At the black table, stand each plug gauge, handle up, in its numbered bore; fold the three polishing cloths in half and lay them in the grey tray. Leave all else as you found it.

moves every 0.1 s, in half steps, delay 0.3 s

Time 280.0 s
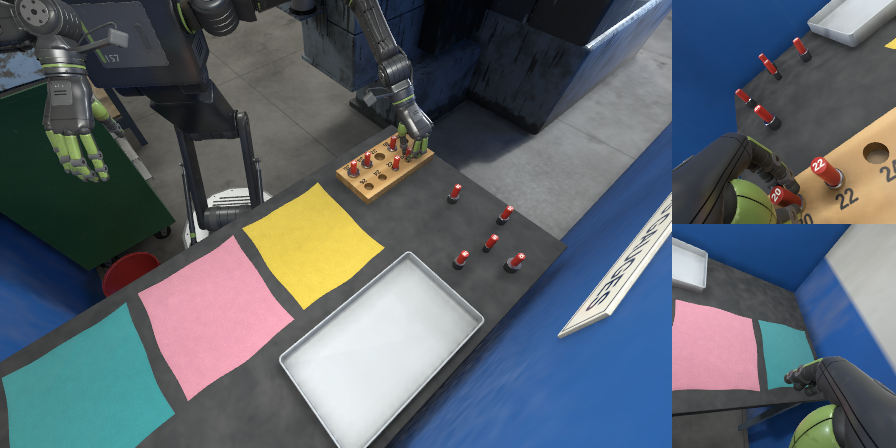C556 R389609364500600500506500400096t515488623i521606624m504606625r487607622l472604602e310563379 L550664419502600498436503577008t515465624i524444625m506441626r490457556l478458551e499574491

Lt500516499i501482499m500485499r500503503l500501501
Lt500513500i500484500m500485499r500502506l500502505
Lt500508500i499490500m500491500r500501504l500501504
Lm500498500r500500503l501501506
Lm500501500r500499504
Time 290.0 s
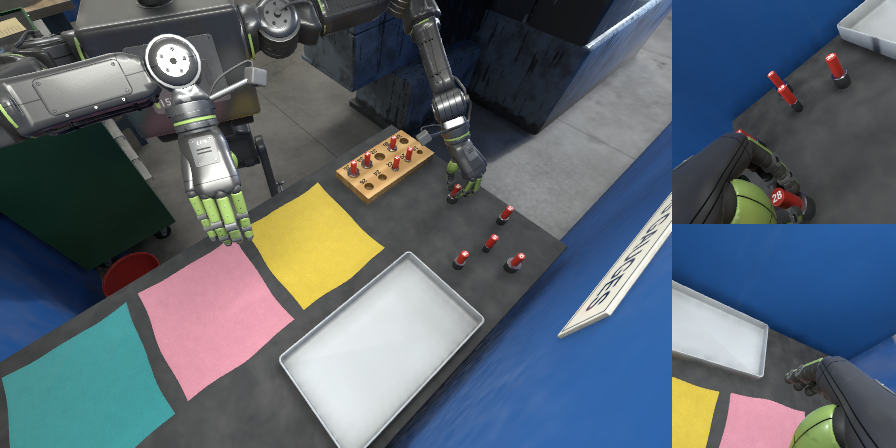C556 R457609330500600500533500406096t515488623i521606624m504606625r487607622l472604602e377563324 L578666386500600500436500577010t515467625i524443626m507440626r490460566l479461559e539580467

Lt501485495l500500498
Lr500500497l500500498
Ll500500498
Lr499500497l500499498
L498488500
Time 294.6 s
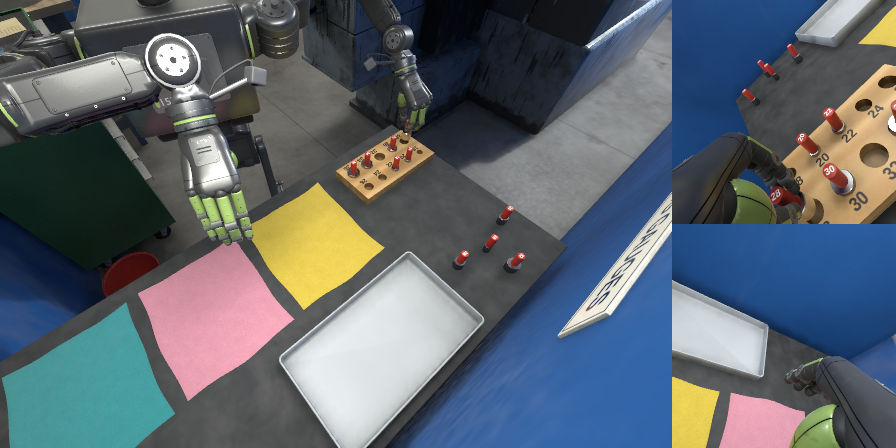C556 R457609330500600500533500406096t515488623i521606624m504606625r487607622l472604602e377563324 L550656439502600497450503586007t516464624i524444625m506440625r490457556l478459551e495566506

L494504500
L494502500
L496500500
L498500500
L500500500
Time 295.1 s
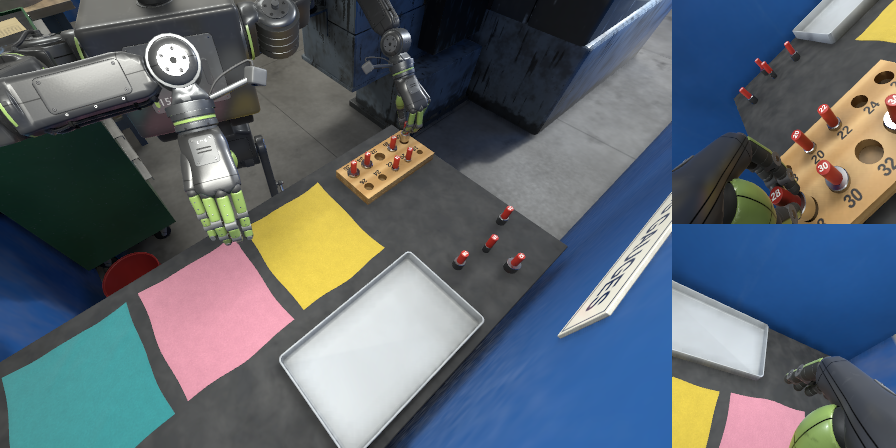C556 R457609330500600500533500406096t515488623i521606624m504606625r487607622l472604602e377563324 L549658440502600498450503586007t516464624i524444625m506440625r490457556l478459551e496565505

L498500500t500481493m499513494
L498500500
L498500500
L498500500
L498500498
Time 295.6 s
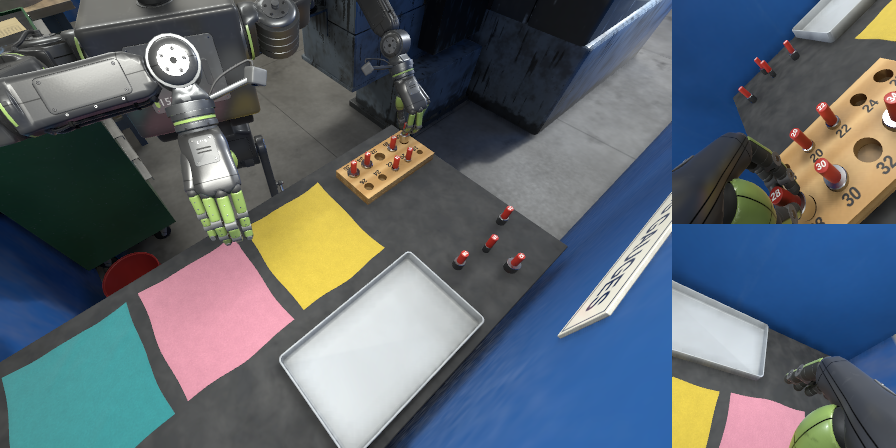C556 R457609330500600500533500406096t515488623i521606624m504606625r487607622l472604602e377563324 L549659440502600498450503586007t515464624i524445625m505440625r490457556l478459551e497565505

L498500498
L498502500
L496502500
L496502500
L498504500
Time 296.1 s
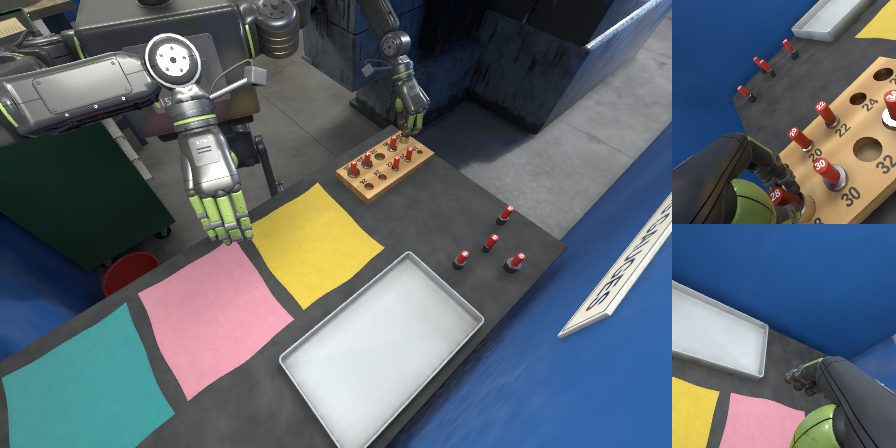C556 R457609330500600500533500406096t515488623i521606624m504606625r487607622l472604602e377563324 L549660440502600498450503586006t515464624i524445625m505440625r490457556l478459551e497566505

L498504500
L498504500
L498504500
L498504500
L498502500
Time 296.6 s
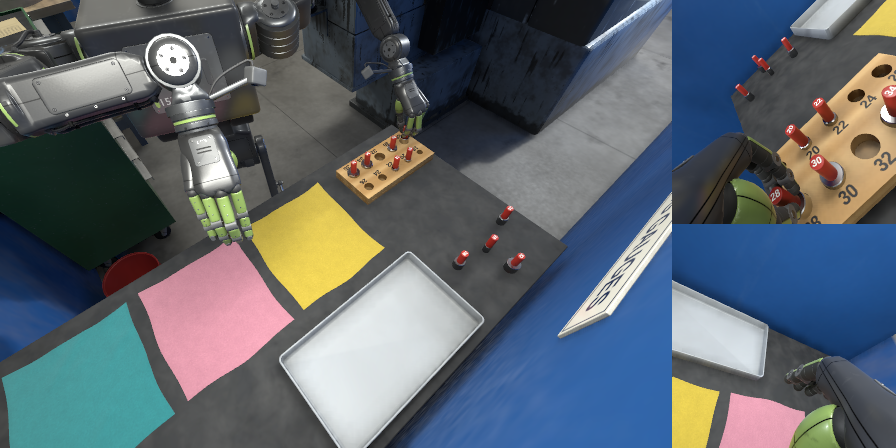C556 R457609330500600500533500406096t515488623i521606624m504606625r487607622l472604602e377563324 L549662440502600498450503586006t515464624i524445625m505440625r490457556l478459551e498566505

L498502500
hold
L498500500
L498500500
L498500500
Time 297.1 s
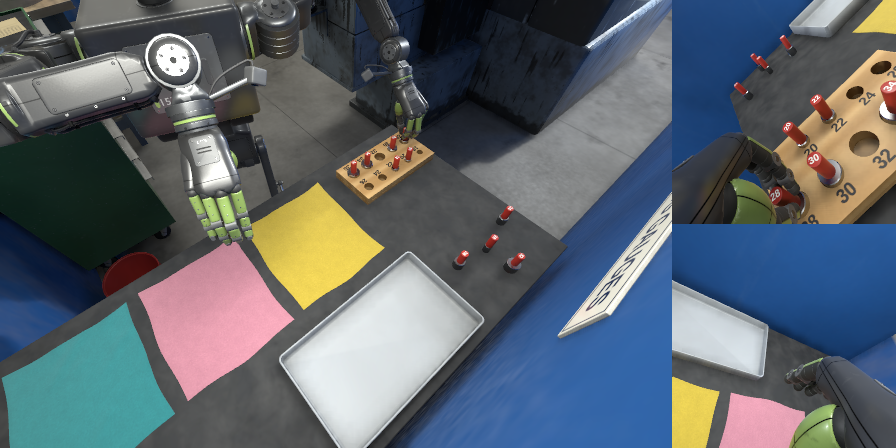C556 R457609330500600500533500406096t515488623i521606624m504606625r487607622l472604602e377563324 L549663440502600498450503586006t515464624i524445625m505440625r490457556l478459551e499567505

L498500500
L496502500
hold
L498496500
Lt500481493m501514493
hold
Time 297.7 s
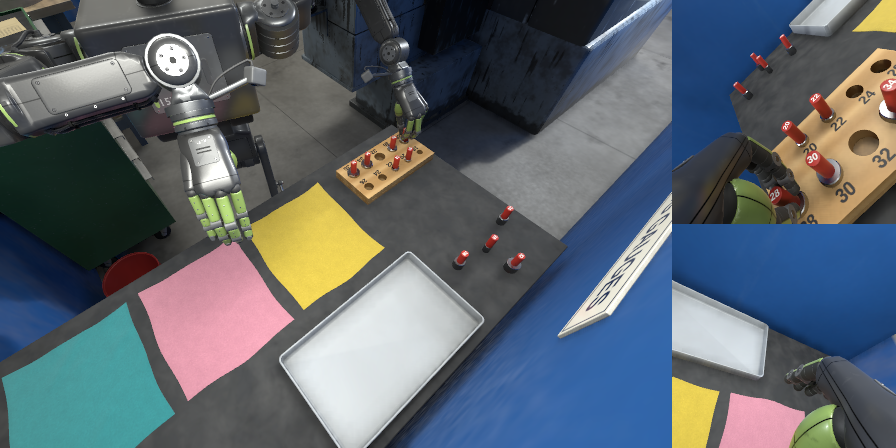C556 R457609330500600500533500406096t515488623i521606624m504606625r487607622l472604602e377563324 L549664440503600498449503586006t515464624i524445625m505440625r490457556l478459551e500567505

hold
Lm499512494
hold
Lt500489497i499504499m499507497
L498498500t500499500i500501500m500501500
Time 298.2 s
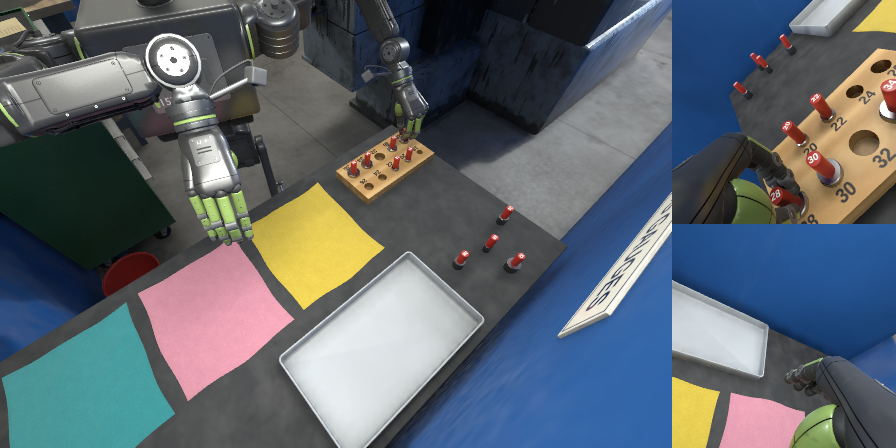C556 R457609330500600500533500406096t515488623i521606624m504606625r487607622l472604602e378563324 L549664440502600498450503586007t515465624i524445625m507440626r490457556l478459551e500567505

Lt500502500i500498500m500499500
Lt501504500i500496500m501497500
Lt501509499i501489500m500492499r500501502l500501501
Lt501515500i500482500m500484499r500502504l500501503
Lt500512500i499484500m499489499r500504505l501502506
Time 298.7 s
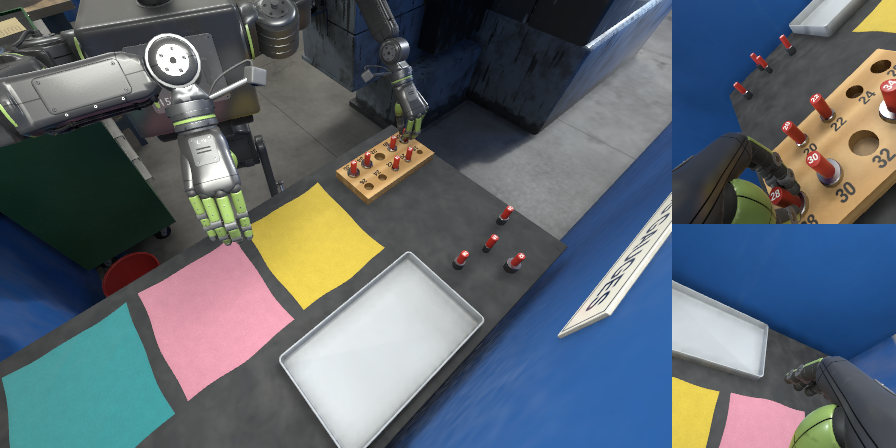C556 R457609330500600500533500406096t515488623i521606624m504606625r487607622l472604602e377563324 L549664440502600498450503586010t514466625i524444625m507438626r490457556l478459551e500567505

Lt500507500i499491500m499495500r500502506
Li499498500m499501500r500500504
Lr500499503l500500502
Lr500500502l500500502
Lr500500502
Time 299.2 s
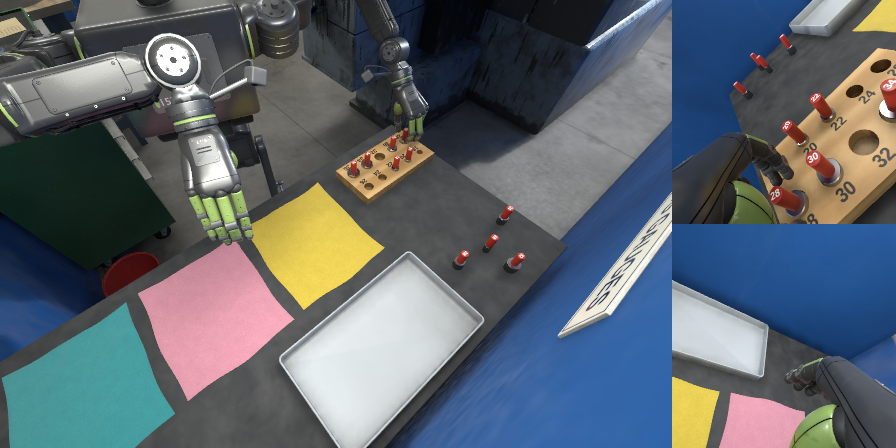C556 R457609330500600500533500406096t515488623i521606624m504606625r487607622l472604602e377563324 L549664440502600498450503586040t515480624i524425625m507425625r490460562l479461556e500567505

Lr500500502l500500502
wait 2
L498488498
L496478498
L496462500
L500450498
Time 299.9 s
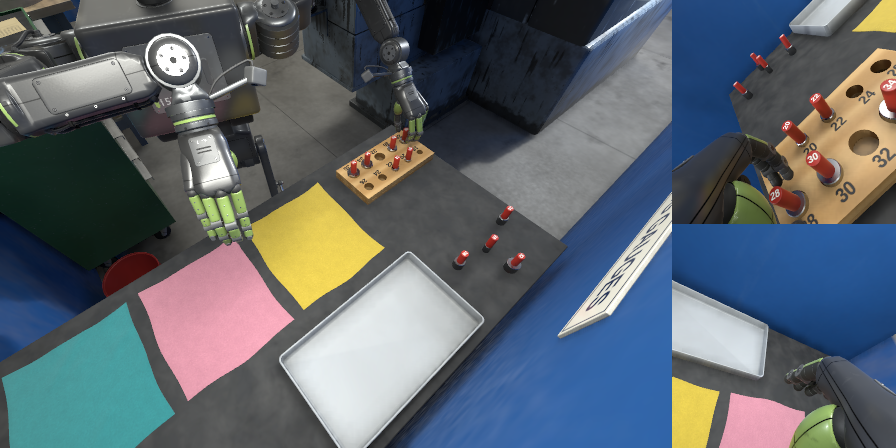C556 R457609330500600500533500406096t515488623i521606624m504606625r487607622l472604602e377563324 L549663440502600498450503586040t515481624i523426625m506426625r490459566l478461560e500567505

L511444482
L523446465500498500500
L542466445500494502500
L554488427500492502500
L558498420500492500500
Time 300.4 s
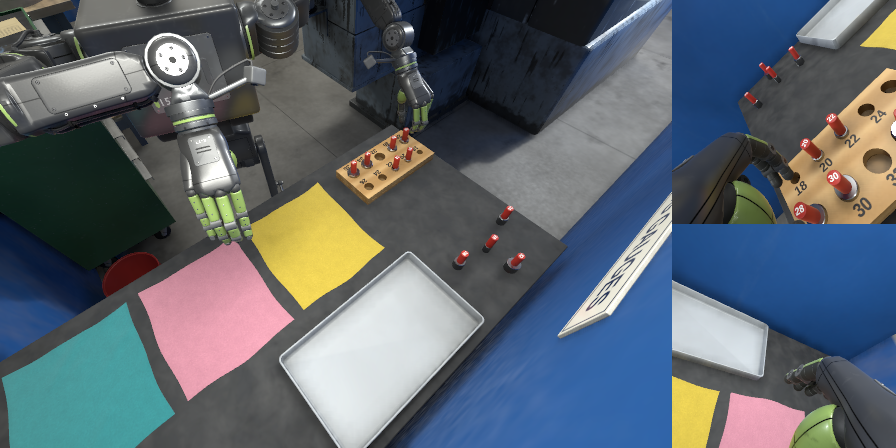C556 R457609330500600500533500406096t515488623i521606624m504606625r487607622l472604602e377563324 L551652437503600498449503586040t515481624i523426625m506426625r490459566l478461560e496563505

L558500420500492500500e589458400
L556498422500492500500e577468398
L554498423500492500500e565482406
L554498423500492500500e556498416
L556498426498490500500e548516431
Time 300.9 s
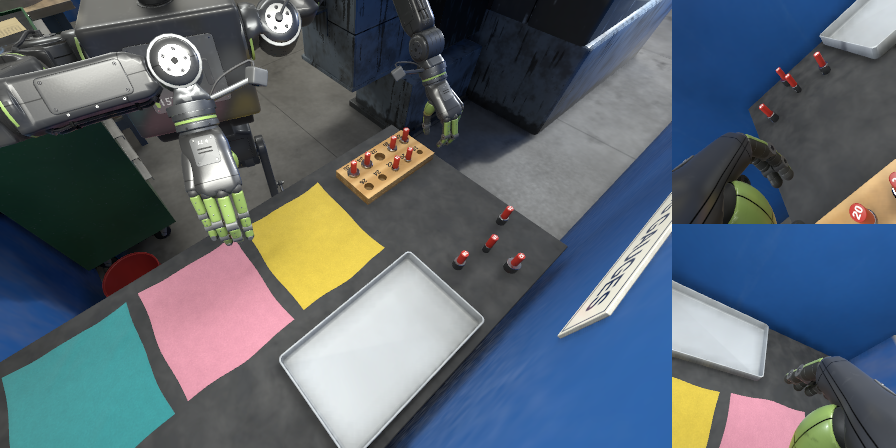C556 R458609330500600500533500406096t515488623i521606624m504606625r487607622l472604602e378563324 L567649418501600499443501582040t515481624i523426625m506426625r490459566l478461560e517551485

L558498426498490500500e543534449
L558496426500492500500e541552463
L560494424500492498500e541566467
L558496424500492498500
L552496433500492498500
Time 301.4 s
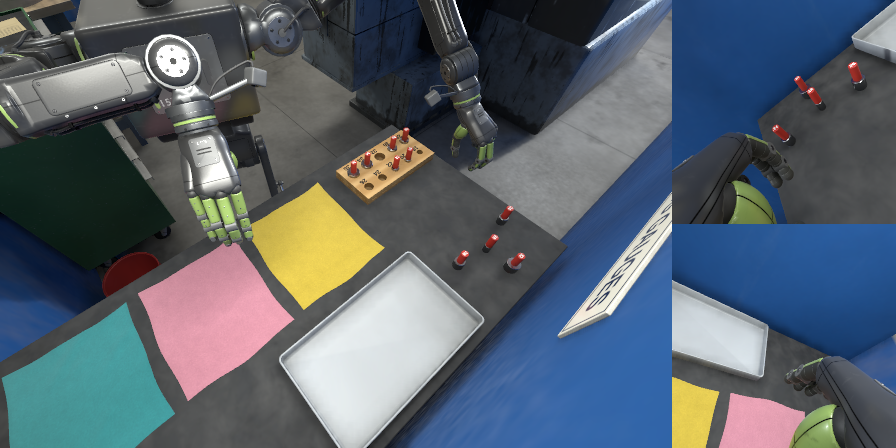C556 R457609330500600500533500406096t515488623i521606624m504606625r487607622l472604602e377563324 L583650396500600499437501577040t515481624i523426625m506426625r490459566l478461560e532553465

L546496439500494498500
L546496445500494498500e519666477
L547504447500492500500e508676446
L535514447e498632428
L517526458
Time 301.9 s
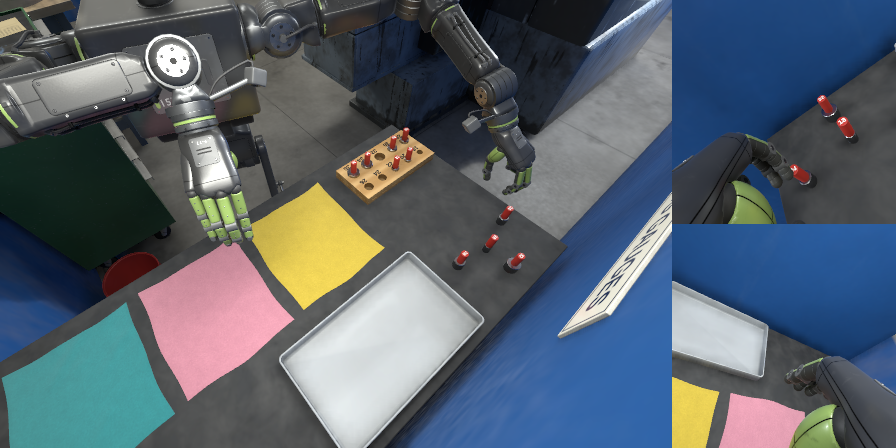C556 R457609329500600500533500406096t515488623i521606624m504606625r487607622l472604602e377563324 L598650377500600500432500573040t515481624i523426625m506426625r490459566l478461560e542578458

L509528478
L502520494
L498510502
hold
hold
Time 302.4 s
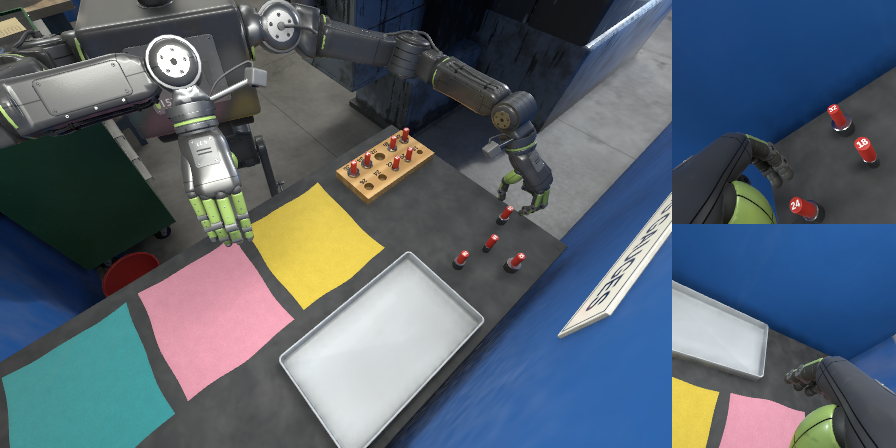C556 R457609329500600500533500406096t515488623i521606624m504606625r487607622l472604602e377563324 L606656367499600500430499571040t515481624i523426625m506426625r490459566l478461560e542607445

L498496500
hold
L498498500
L498502502
L498512502
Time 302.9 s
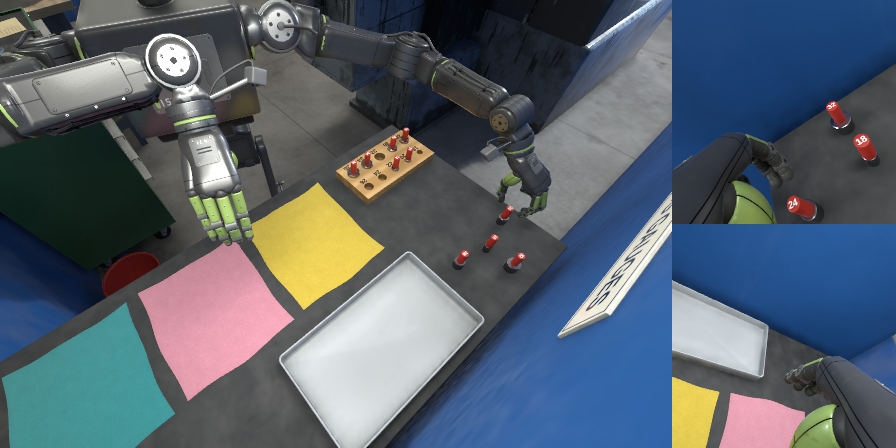C556 R457609330500600500533500406096t515488623i521606624m504606625r487607622l472604602e377563324 L606657367500600500430500571040t515481624i523426625m506426625r490459566l478461560e542608444

L498522502
L498526502
L498526502
L498522502
L498514502
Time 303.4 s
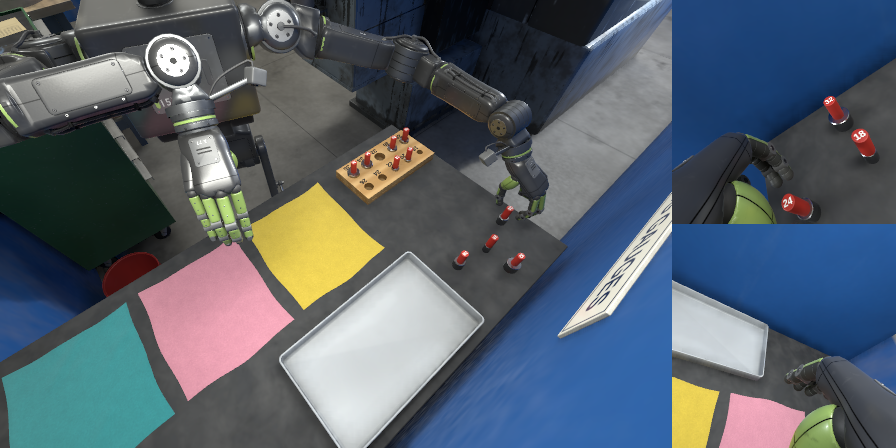C556 R457609330500600500533500406096t515488623i521606624m504606625r487607622l472604602e377563324 L607661367500600500430500571040t515481624i523426625m506426625r490459566l478461560e542609444

L496506502
hold
hold
hold
hold
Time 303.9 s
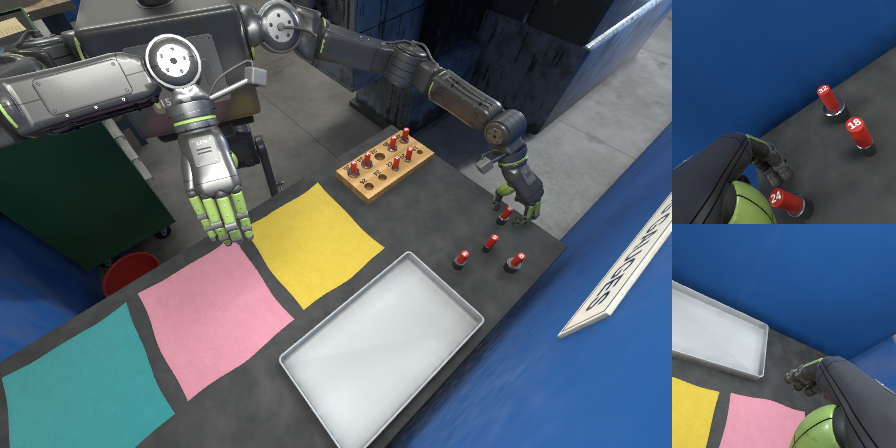C556 R457609330500600500533500406096t515488623i521606624m504606625r487607622l472604602e377563324 L607666367500600500430500571040t515481624i523426625m506426625r490459566l478461560e541612443

hold
hold
L496496504
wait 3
Lt500495500i500504500m500505500
hold
Li500504500m500505500
Lt500496500i500504500m500505500
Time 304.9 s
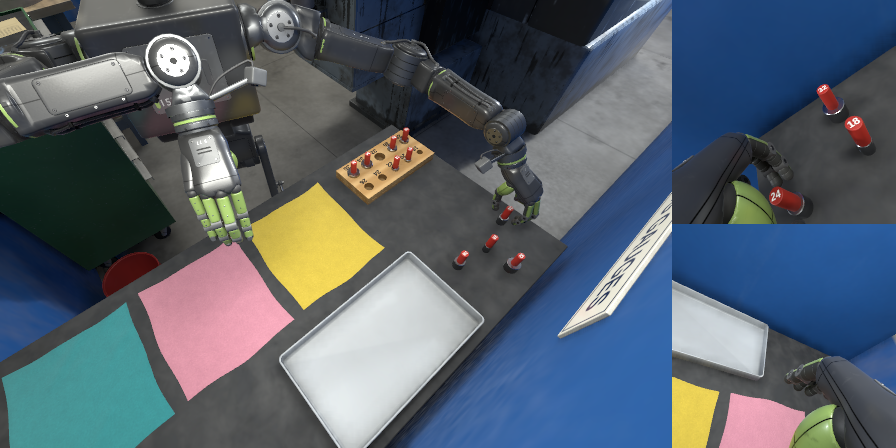C556 R457609330500600500533500406096t515488623i521606624m504606625r487607622l472604602e377563324 L606666368500600500430500571040t515481624i523426625m506426625r490459566l478461560e541611443

Li500504500m500505500
Lt500496500i500504500m500505500
Lt500496500i500504500m500505500
Lt500496500i500504500m500505500
Lt500496500i500504500m500505500
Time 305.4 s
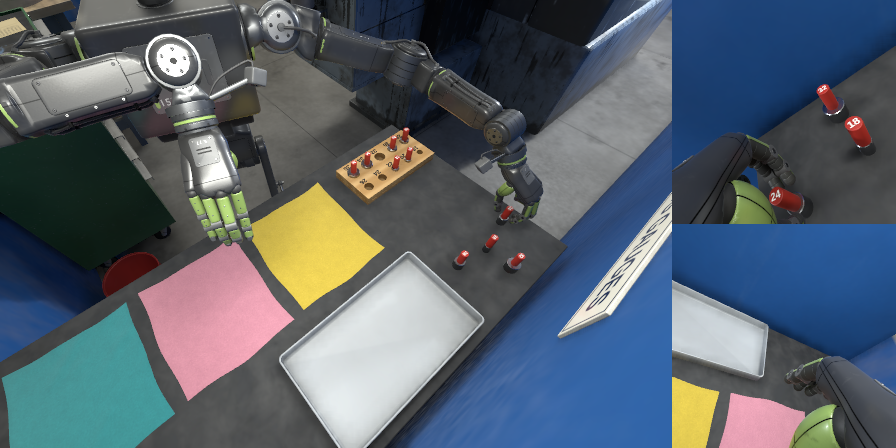C556 R457609330500600500533500406096t515488623i521606624m504606625r487607622l472604602e377563324 L606666368500600500430500571026t515474624i523433625m506434625r490459566l478461560e541611443

Lt500496500i500504500m500505500
Lt500496500i500504500m500505500
Lt500496500i500504500m500501500
Lt499501500i500504500m500500499
Li500504500
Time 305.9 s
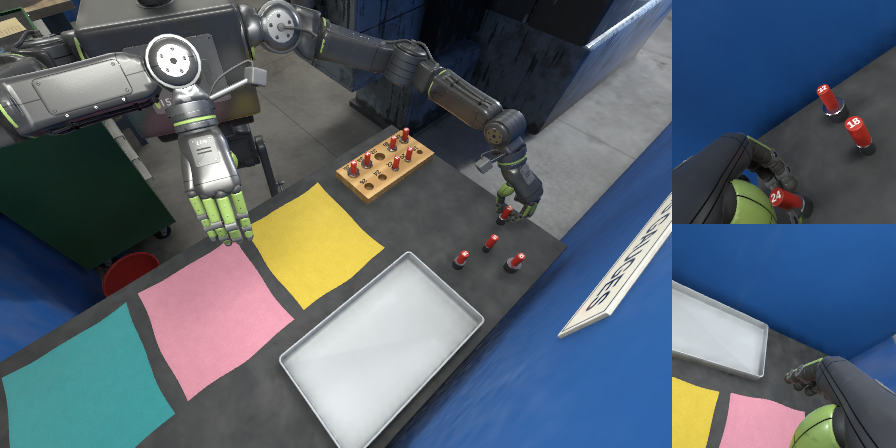C556 R457609330500600500533500406096t515488623i521606624m504606625r487607622l472604602e377563324 L607666368500600500430500571014t515469624i523439625m506441626r490459566l478461560e541612443

Li500505500
Lt500497500i500499500
Lt501490498i499502499m500503499r500500499l501500499
Lt502485496i499503498m500505498r500500497l501500497
Lt502486496i499506498m500506498
